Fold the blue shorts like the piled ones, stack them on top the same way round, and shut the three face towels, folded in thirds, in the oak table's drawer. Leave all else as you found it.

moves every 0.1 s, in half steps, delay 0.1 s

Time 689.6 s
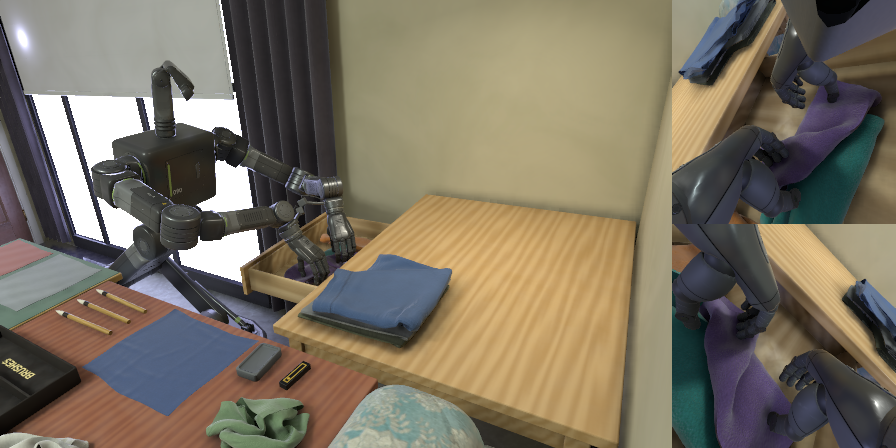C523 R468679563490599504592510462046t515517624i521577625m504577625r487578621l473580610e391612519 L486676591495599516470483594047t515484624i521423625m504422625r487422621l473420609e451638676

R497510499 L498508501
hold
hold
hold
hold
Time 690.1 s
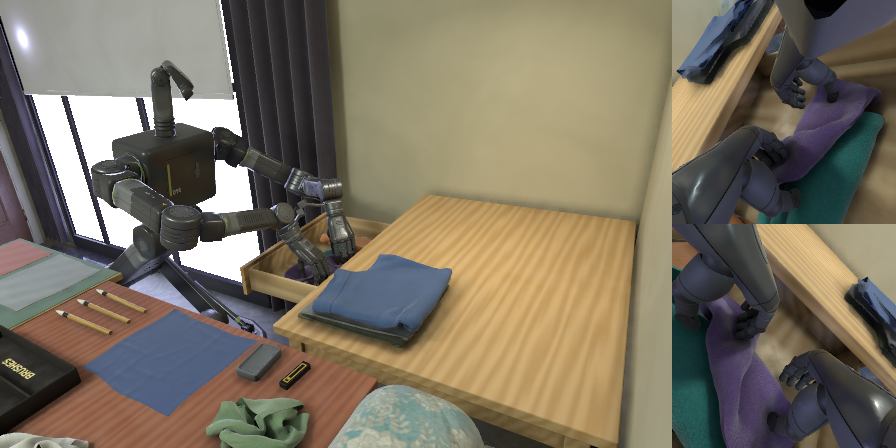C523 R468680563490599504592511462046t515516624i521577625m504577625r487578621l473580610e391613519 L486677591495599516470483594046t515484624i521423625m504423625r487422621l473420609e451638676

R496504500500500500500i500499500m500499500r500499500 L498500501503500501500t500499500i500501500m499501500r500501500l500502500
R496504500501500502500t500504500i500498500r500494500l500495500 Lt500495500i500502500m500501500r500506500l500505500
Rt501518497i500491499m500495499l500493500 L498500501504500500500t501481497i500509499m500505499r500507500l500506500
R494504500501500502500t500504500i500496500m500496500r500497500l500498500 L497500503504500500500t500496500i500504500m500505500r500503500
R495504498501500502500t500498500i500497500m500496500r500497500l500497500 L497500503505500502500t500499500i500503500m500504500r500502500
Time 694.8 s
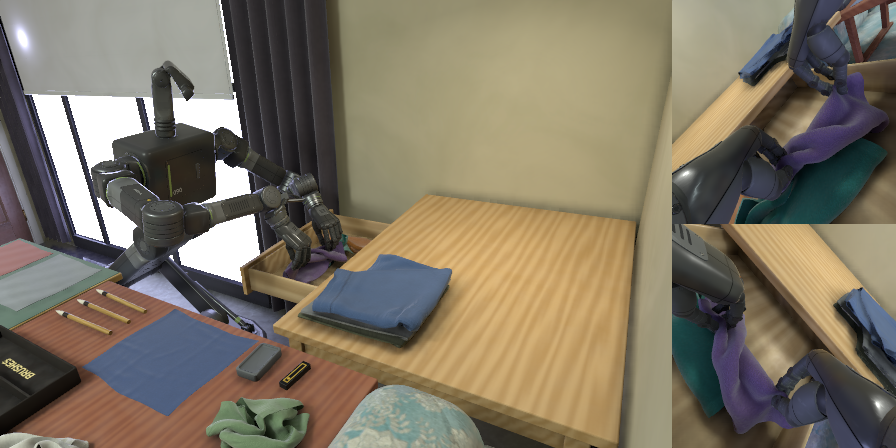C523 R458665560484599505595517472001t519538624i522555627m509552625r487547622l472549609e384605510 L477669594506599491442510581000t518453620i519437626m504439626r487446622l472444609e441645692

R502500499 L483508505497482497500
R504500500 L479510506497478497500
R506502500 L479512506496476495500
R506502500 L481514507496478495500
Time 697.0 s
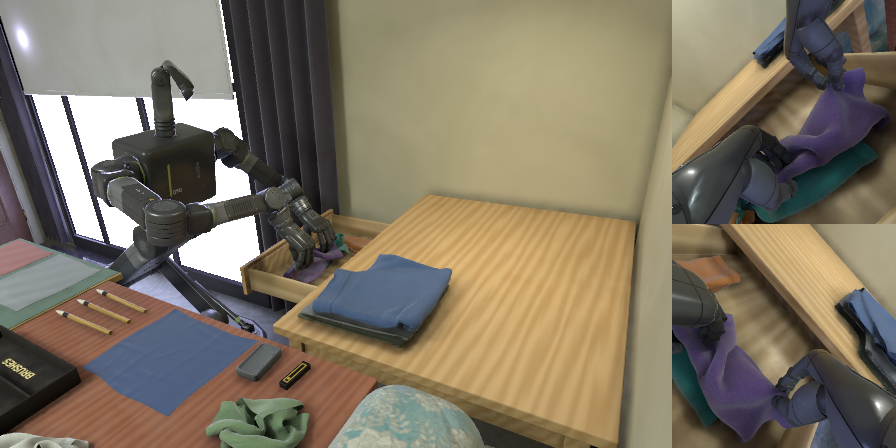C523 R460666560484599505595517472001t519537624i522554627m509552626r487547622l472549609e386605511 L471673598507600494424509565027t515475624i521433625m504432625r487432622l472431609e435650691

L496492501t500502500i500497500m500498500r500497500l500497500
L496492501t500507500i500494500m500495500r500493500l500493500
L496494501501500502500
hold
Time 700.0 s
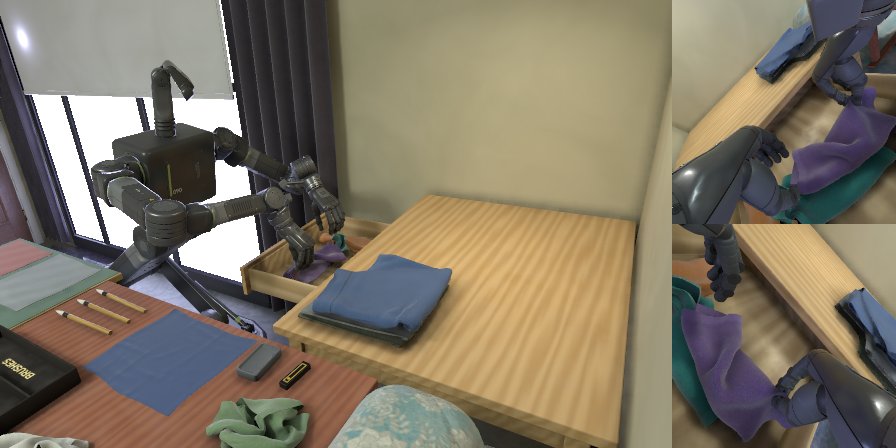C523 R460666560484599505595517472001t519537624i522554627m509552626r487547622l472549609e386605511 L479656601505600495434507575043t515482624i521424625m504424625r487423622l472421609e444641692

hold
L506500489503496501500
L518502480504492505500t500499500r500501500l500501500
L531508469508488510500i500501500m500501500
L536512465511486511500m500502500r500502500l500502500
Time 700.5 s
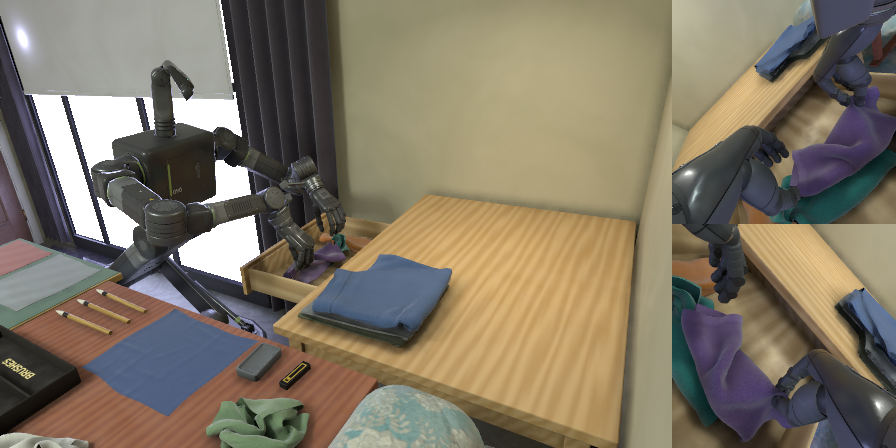C523 R460666560484599505595517472001t519537624i522554627m509552626r487547622l472549609e386605511 L481657599503600497432504573043t515482624i521424625m504424625r487424622l473422609e446641686

L535518463513486512500t501495499i500502500m500501500
L532520466513484512500t500499500m500501500
L529526469511484511500t500496500i500502500
L525530471508486510500t500501500i500501500m500501500r500501500l500501500
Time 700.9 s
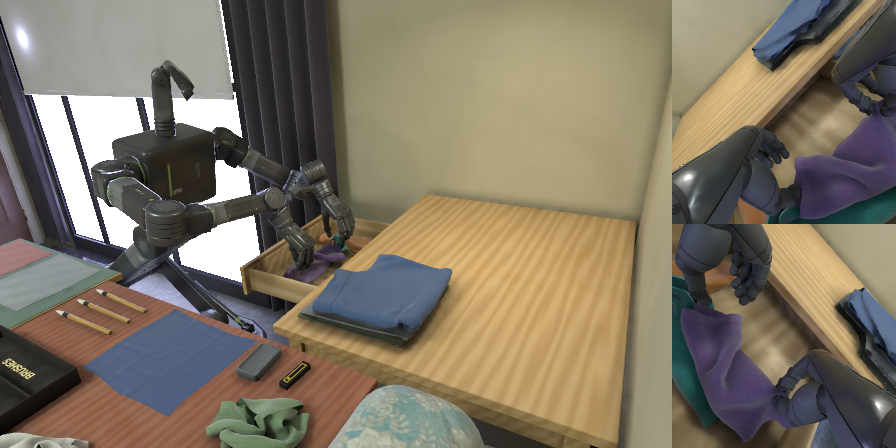C523 R460666560484599505595517472001t519537624i522554627m509552626r487547622l472549609e386605511 L488661592494600505425492565039t515479624i521426625m504425625r487425622l473423609e450641673

L522536474507488508500t500501500
L521540477507488508500m500501500
L516538481505490507500
L510530487504492505500
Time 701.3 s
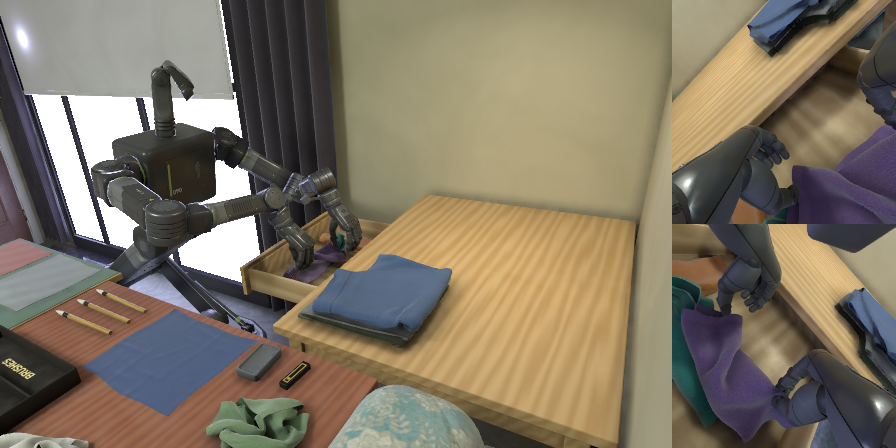C523 R460666560484599505595517472001t519537624i522554627m509552626r487547622l472549609e386605511 L491667588487599509421484559038t515479624i521427625m504426625r487426622l473424609e450641667

L504518494
hold
hold
hold
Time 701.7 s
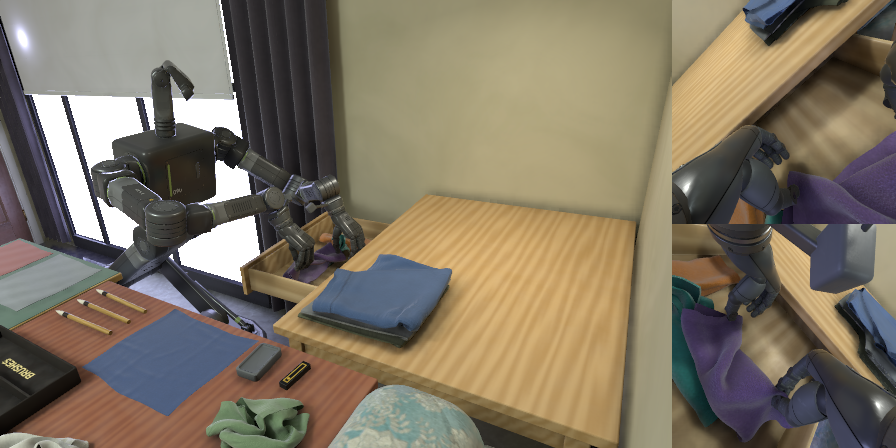C523 R460666560484599505595517472001t519537624i522554627m509552626r487547622l472549609e386605511 L493672586485598511419481556038t515480624i521427625m504427625r487426622l473424609e450641664

hold
hold
L498496501
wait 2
L498502501
L498508501
L498518501
L498522501
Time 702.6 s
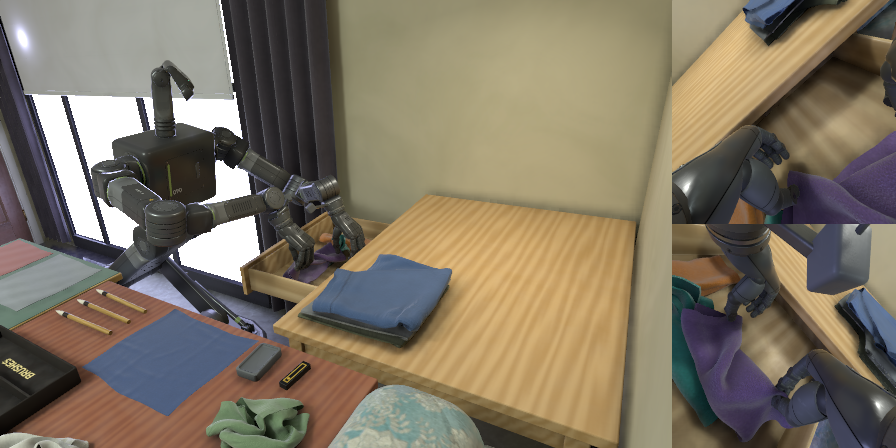C523 R460666560484599505595517472001t519537624i522554627m509552626r487547622l472549609e386605511 L493673586485598511419481556038t515480624i521427625m504427625r487426622l473424609e449642664

L497524499
L498522501
L498520501
L498514501
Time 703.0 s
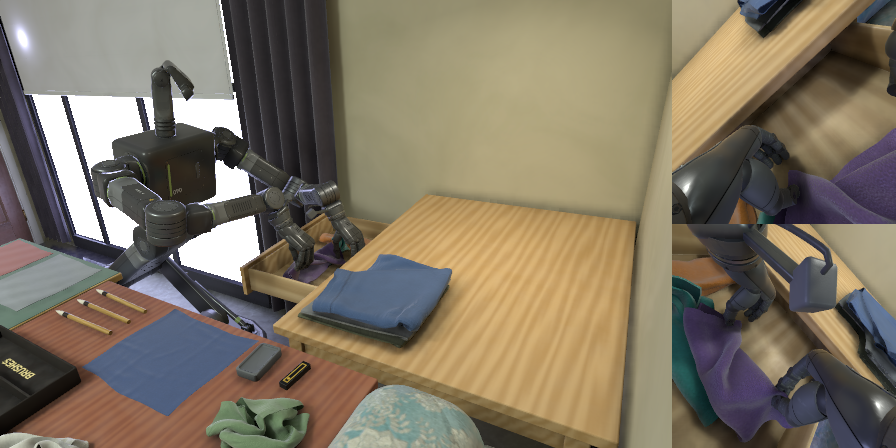C523 R460666560484599505595517472001t519537624i522554627m509552626r487547622l472549609e386605511 L493677586485598511419481556038t515480624i521427625m504427625r487426622l473424609e448643665

L498508501
hold
hold
hold
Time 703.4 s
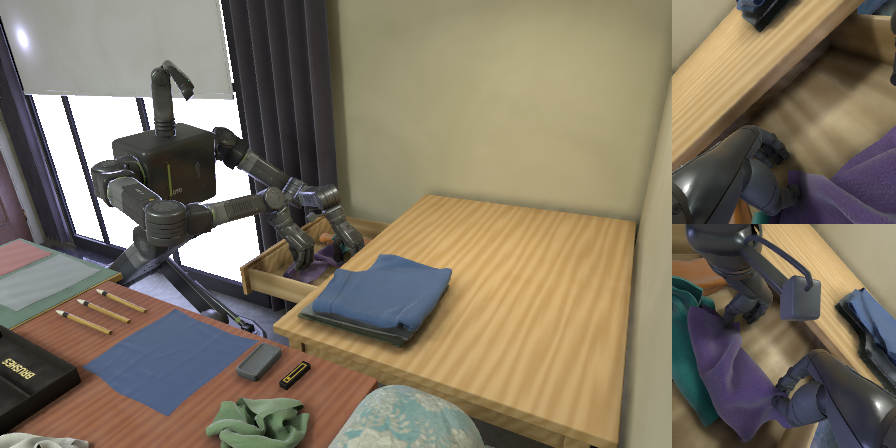C523 R460666560484599505595517472001t519537624i522554627m509552626r487547622l472549609e386605511 L493680587485598511419481556038t515480624i521427625m504427625r487426622l473424609e448644665

hold
Lt500498500i500502500m500502500r500503500l500503500
L496496500501500502500t500495500m500501500r500505500l500505500
L496496500503500503500t501481496i500509498m500504499r500505500l500505500
L496496501504500505500t500497500i500503500m500504500l500504500
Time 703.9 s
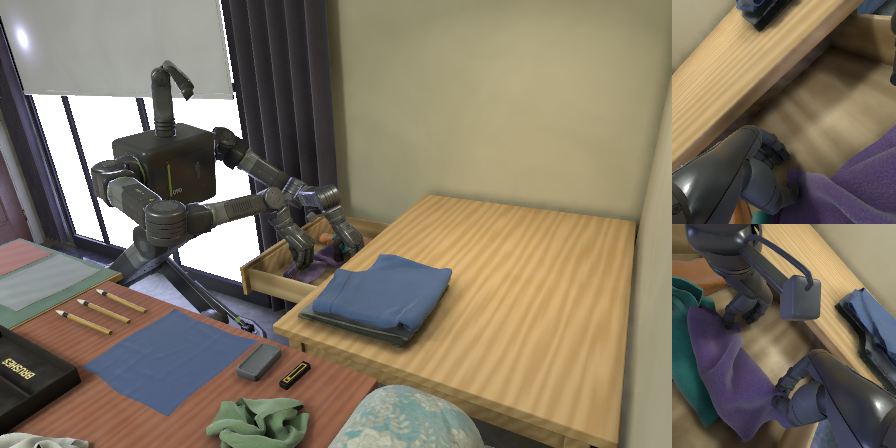C523 R460666560484599505595517472001t519537624i522554627m509552626r487547622l472549609e386605511 L493680587484598511419481556033t515476624i521429625m504428625r487430622l473428609e448644665

L496498501504500505500t500500501i500503501r500503500l500503500
L496498501504500505500t499502502i500501501m500503501r500504500l500504500
L496498500504500505500i500504500m500504500
L496498501505500507500t500496500i500505500m500505500r500505500l500505500
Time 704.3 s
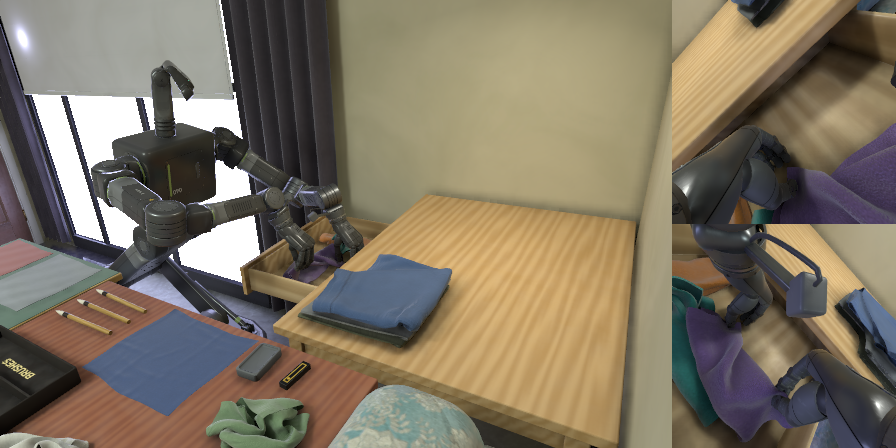C523 R460666560484599505595517472001t519537624i522554627m509552626r487547622l472549609e386605511 L492680587481597514420476555023t515471624i521434625m504432625r488434622l473432609e448643664

L496498501505500507500i500504500m500505500
L498496501505500507500t501492498i500504499m500502500r500504500l500504500
Lt502476491i499512496m500506498r500504500l500504500
L496496501t505463481i499519492m500510495
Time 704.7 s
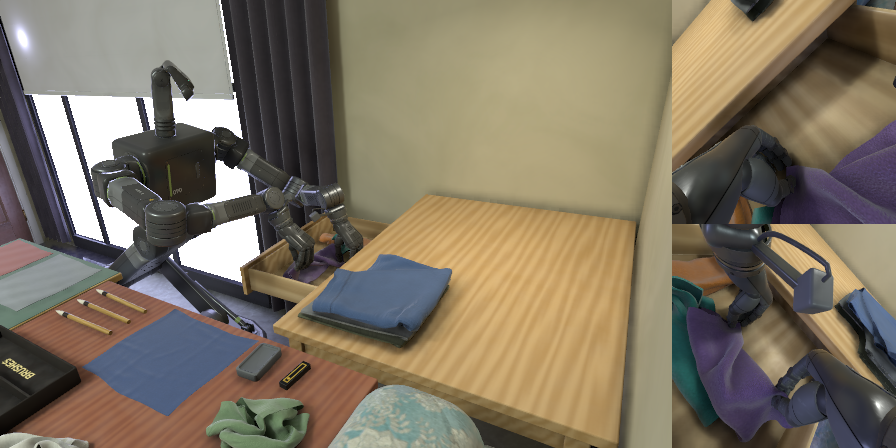C523 R460666560484599505595517472001t519537624i522554627m509552626r487547622l472549609e386605511 L492679587476596517421471555005t516460622i521442624m504438625r488440622l473438609e449642661

Lt505467481i499518492m500510496
L496496501t504473484i499519492r500502500l500502500
Lt504481488m501504499r500502500l500502500
Lt505480488i500519492m501505499r500503500l500503500
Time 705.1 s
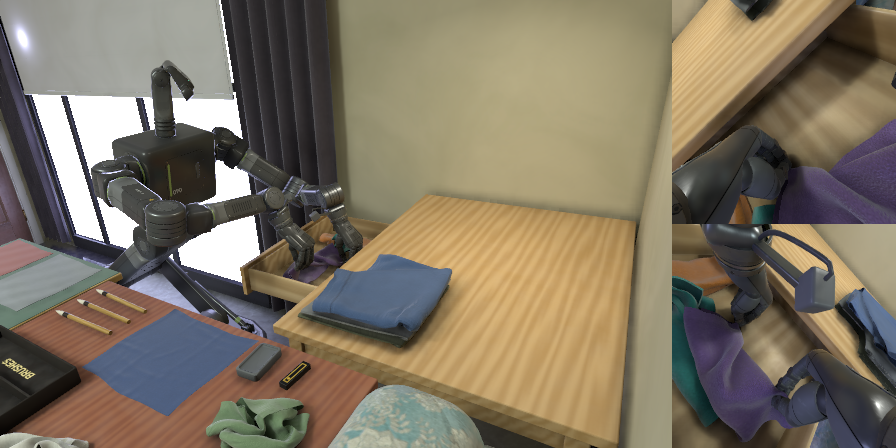C523 R460666560484599505595517472001t519537624i522554627m509552626r487547622l472549609e386605511 L492679587476596517421471554000t515446617i519442624m504445622r488442622l473440609e449642661

Lt500515507i503498501m500496503
Lt500512508i504502501m500500503r500505500l500505500
Lt500510507r500505500
Lt500503503i501504500m500504501r500505500l500505500
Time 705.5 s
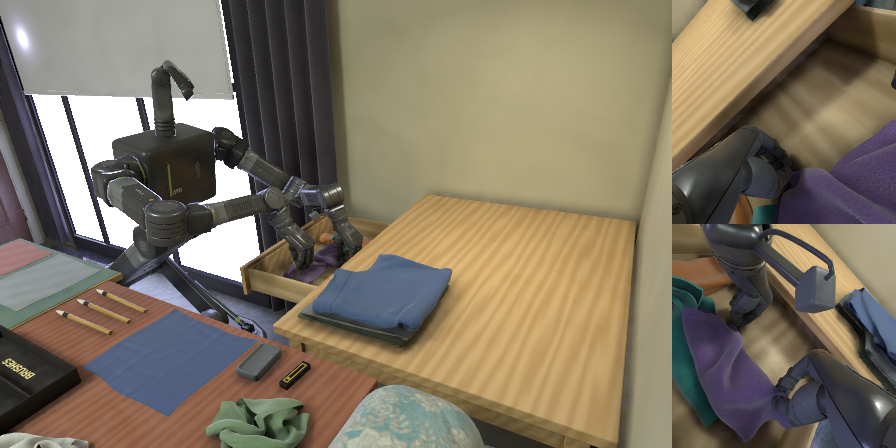C523 R460666560484599505595517472001t519537624i522554627m509552626r487547622l472549609e386605511 L492679587476596517421471554000t515456623i520442625m504444625r487446622l472445609e449642661

Lt500496500i500505500m500505500r500506500l500505500
Li500505500m500505500l500505500
Lt500496500i500505500m500506500l500503500
Li500506499
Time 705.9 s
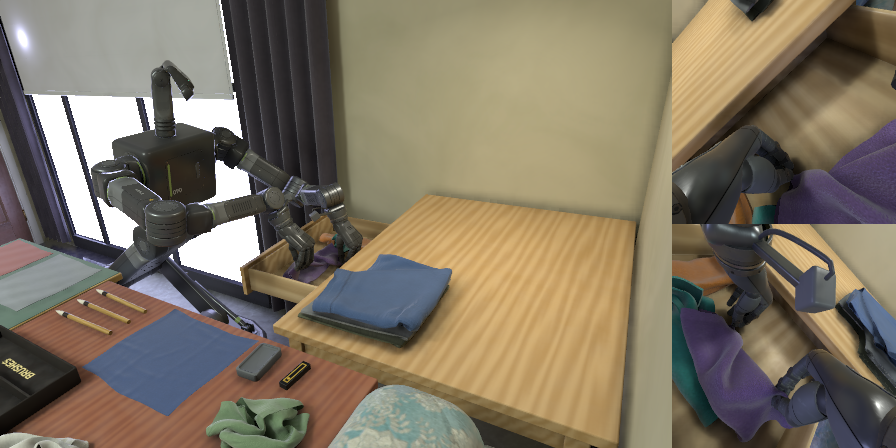C523 R460666560484599505595517472001t519537624i522554627m509552626r487547622l472549609e386605511 L492679587476596517421471554000t515457625i521446626m504449626r487453622l472451609e449642661

Li500507498
Lt502483494i499509497m500505497
Lt504466485i498517493m501509495
Lt507454473i497524488m502513492
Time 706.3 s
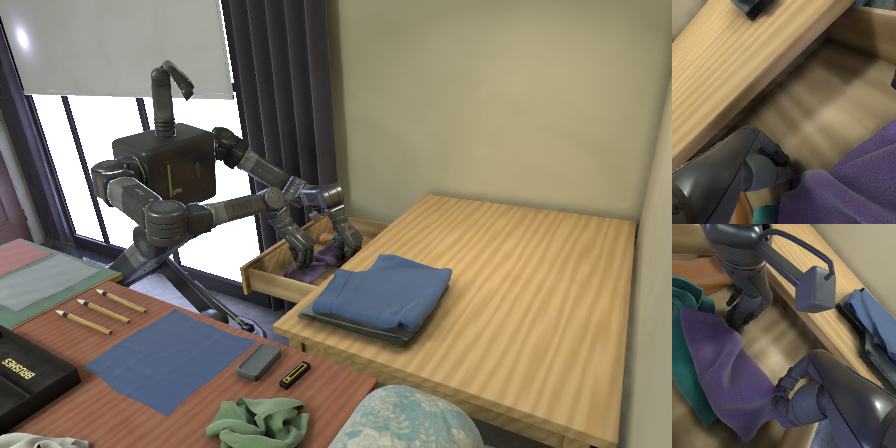C523 R460666560484599505595517472001t519537624i522554627m509552626r487547622l472549609e386605511 L492679587476596517421471554000t515454625i522447626m504452626r487453622l472451609e449642661

Lt507456472i496526486m502513492
Lt507462475i495524487
Lm502510494
Lt508468478
Li497523488
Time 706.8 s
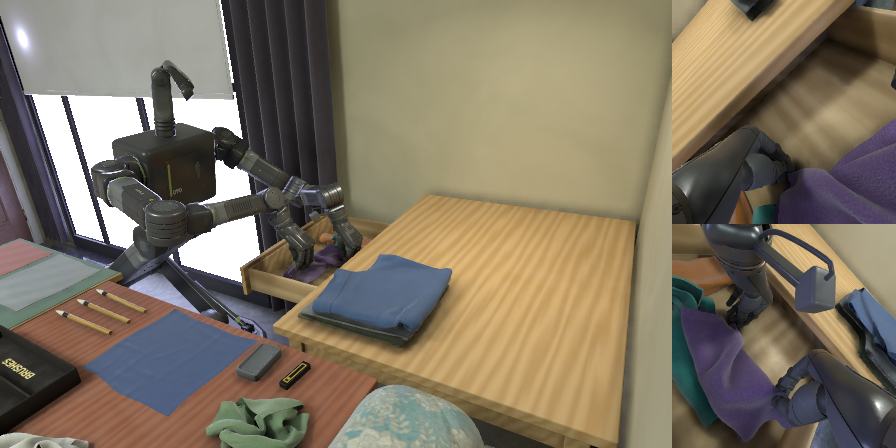C523 R460666560484599505595517472001t519537624i522554627m509552626r487547622l472549609e386605511 L492679587476596517421471554000t513443621i522450625m504454624r487453622l472451609e449642661

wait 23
L500496500t507471481i497522489m501509494
L500492500499500498500t506475484i497519490m501508495
L499490498t504485491i498514493m500504497r500497500l500497500
L499488498497500497500t500500499i498508497m499499500
L501488497497500497500t499518503i497495500m499488504r500492500l499491501
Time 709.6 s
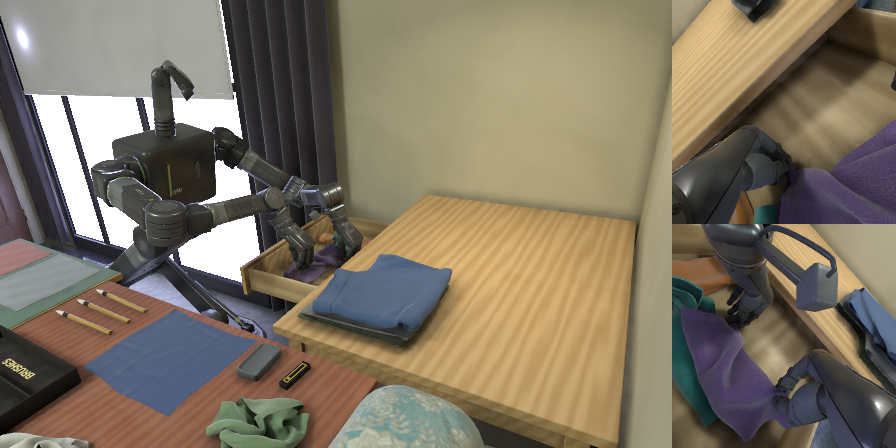C523 R460666560484599505595517472001t519537624i522554627m509552626r487547622l472549609e386605511 L492679587477596517421472555000t516443621i524450625m505459621r487453622l473451609e449642662

L500488500497500497500t500515504i496497501m499491504r500497500l500497500
L499488498499500496500t500519505i498494501m499489504r500493500l500495500
L497488499499498496500t501517505i499496501m499487506r500497500
L497488499499500496500t501522505i500490501m499482506r500492500l500494500
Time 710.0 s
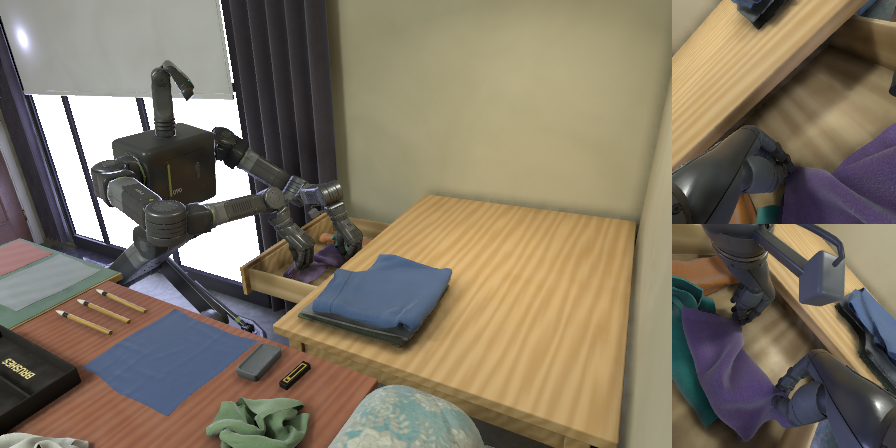C523 R460666560484599505595517472001t519537624i522554627m509552626r487547622l472549609e386605511 L492677587479597515420474555000t514445619i522450624m505458619r487445622l472444609e449642662

L497488499t501517505i499495501m499486506r500500499l500499500
L496488500497502499500t501522506i500490501m499485506r500496500l500495500
L496488500497502499500t500520506i501492503m498486508r500500501l500499500
L494488502t500526506i501486504m498484508r500494500l500494500
